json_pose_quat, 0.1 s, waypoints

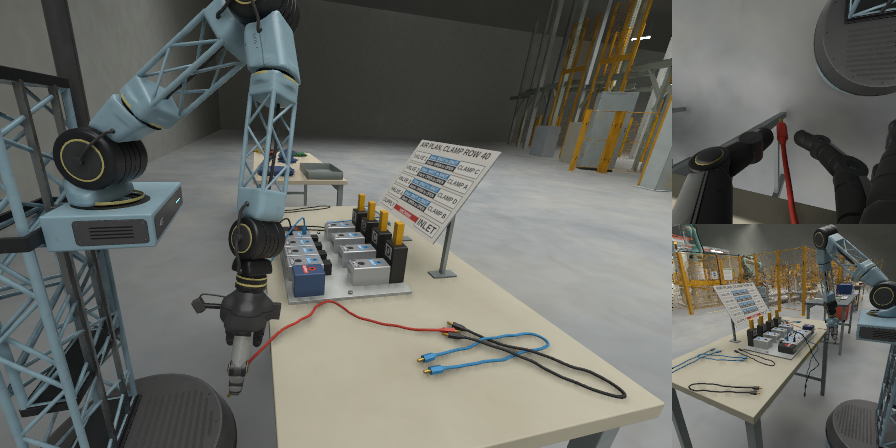R 346 -338 813, -17 -24 -96, 7 96 -25, 26, tips 0 -26 176, 30 125 157, 0 23 178, -30 125 157. Base. Camera 377 -852 1309, 27 91 -32, 96 -27 5
{"arm": {"position": [0.346, -0.338, 0.813], "rotation": [0.082, -0.048, -0.988, 0.125], "gripper": 0.026, "thumb": [0.000, -0.026, 0.176], "index": [0.030, 0.125, 0.157], "middle": [0.000, 0.023, 0.178], "ring": [-0.030, 0.125, 0.157]}, "base": [0.000, 0.000, 0.000]}

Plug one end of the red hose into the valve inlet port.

{"arm": {"position": [0.346, -0.340, 0.809]}}
